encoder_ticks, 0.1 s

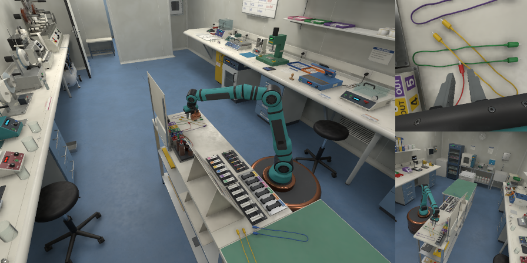R joints 37 15 88 -13 65 -131, 668 -511 74, 5 -29 -96, -99 -15 0, 24. Camera 1104 882 981, -28 -76 -59, -94 35 -1
2467,2217,3047,1901,2790,556,24

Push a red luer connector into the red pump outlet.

2468,2225,3073,1899,2757,558,19
